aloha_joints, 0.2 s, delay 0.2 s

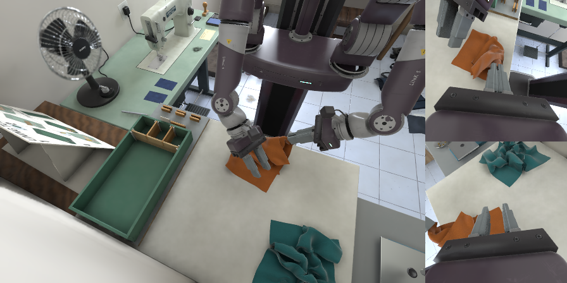R joints -10 25 36 88 -85 -35 -136, 525 20 94, 35 64 -68, 88 -48 -1, 29. L joints 10 9 46 99 -116 -55 -147, 397 82 116, 7 -73 -68, -100 -9 0, 2. Torso joints 692. Base. Camera 814 15 657, -49 -25 -84, -39 92 -4
[0.174, 0.156, 0.799, 1.725, -2.023, -0.951, -2.568, 0.02, -0.167, 0.443, 0.627, 1.543, -1.487, -0.616, -2.380, 0.31, 0.692, 0.000, 0.000, 0.000]

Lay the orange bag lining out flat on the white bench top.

[0.182, 0.137, 0.809, 1.749, -2.024, -0.949, -2.580, 0.05, -0.177, 0.449, 0.632, 1.535, -1.477, -0.616, -2.388, 0.31, 0.692, 0.000, 0.000, 0.000]
